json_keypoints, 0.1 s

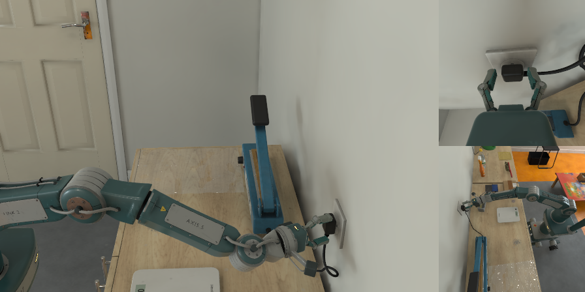R 884 -70 201, 93 37 -1, -2 1 -100, 52. Base. Camera 617 -951 916, 2 87 -49, 100 -3 -1
{"arm": {"points": [772.6, -114.6, 202.1, 884.6, -70.4, 237.1, 883.5, -69.4, 164.9]}, "base": [0.0, 0.0, 0.000]}

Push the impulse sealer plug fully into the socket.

{"arm": {"points": [754.1, -102.2, 202.3, 868.9, -66.0, 237.2, 867.8, -64.9, 165.0]}, "base": [0.1, 0.0, 0.000]}
